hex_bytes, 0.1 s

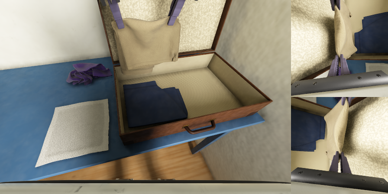R 100 155 511, -15 90 41, -13 -43 89, 8. L -96 155 477, 6 89 45, 23 43 -87, 8. Base. Head 0 52. Camera 479, 0 78 62, 100 0 0

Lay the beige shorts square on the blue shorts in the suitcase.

7FD7D2891800800800F577EA828888800800800F59800800800800800
